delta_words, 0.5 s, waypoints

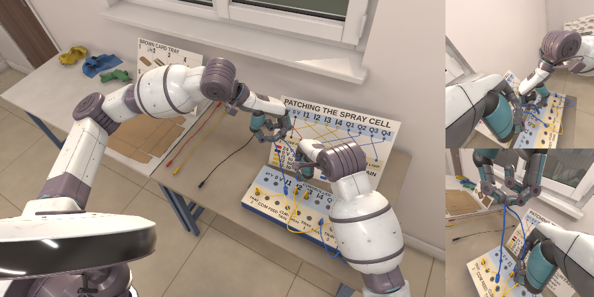R 128 822 533, -25 97 1, 6 0 100, 0, tips 24 45 134, 28 65 136, 9 54 82. L 53 702 569, 7 97 -23, -96 0 -27, 0, tips 24 -50 134, 28 -65 136, 9 -54 85. Base. Camera 1084, -11 78 62, 99 14 0

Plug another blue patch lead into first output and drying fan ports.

R right 10 up 110 near 10 ccw 1t500505497i501494497m500502497 L left 22 up 30 away 24 ccw 8t500495497i501505497m500500500 B500500500
